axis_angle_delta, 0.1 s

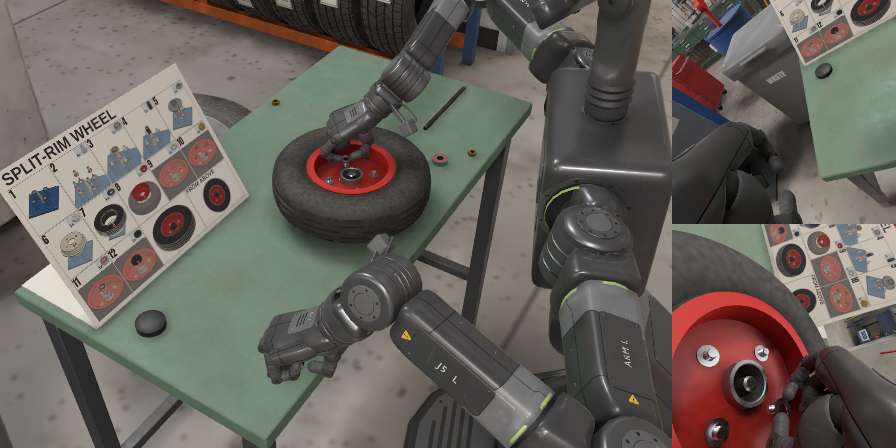R 452 -169 77, 10 -21 -97, 89 45 0, 7, tips 18 31 106, 18 61 108, 6 45 65, -10 42 58, -21 42 52. L 372 421 169, 0 0 -100, -100 0 0, 9, tips 18 -30 106, 18 -65 108, 6 -43 74, -10 -40 66, -22 -39 59. Base. Camera 184 972 940, 18 -73 -66, -97 -24 0

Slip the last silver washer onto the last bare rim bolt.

right position: -0.1 0.0 -0.5; rotation: -0.08 0.06 1.00 0.2; gripper: 0.3; thumb: 0.0 0.2 -0.2; index: 0.0 -0.5 -0.2; middle: 0.0 0.0 0.0; ring: 0.0 0.0 0.0; little: 0.0 0.0 -0.1
left position: 0.0 0.0 0.0; gripper: 1.0; thumb: 0.0 0.0 0.0; index: 0.0 0.1 0.0; middle: 0.0 0.0 0.0; ring: 0.0 0.0 0.0; little: 0.0 0.0 -0.1
base: 0.0 0.0 0.0
